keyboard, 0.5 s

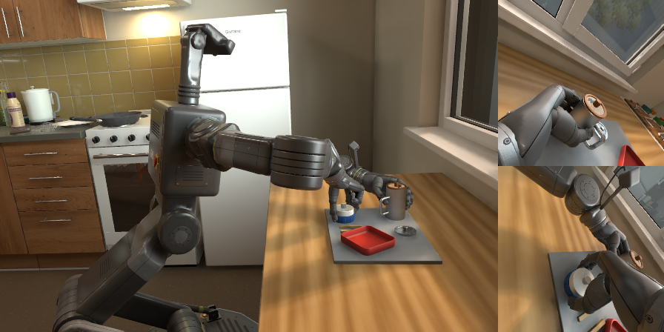R 242 445 1029, 0 100 0, 77 0 64, 57, tips 16 10 124, 24 82 125, 6 83 125, -10 43 56, -22 42 51. L 391 413 1020, -1 30 -95, -100 0 1, 44, tips 16 -16 124, 21 -74 125, 5 -75 125, -12 -75 121, -28 -70 110. Base. Camera 474, -2 27 96, 100 7 0

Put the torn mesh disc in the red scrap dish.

R> d1 r29 z11 thumb -1 -6 0 index 0 6 0 middle 0 5 0 ring 0 -1 4 little -1 0 4 L> x15
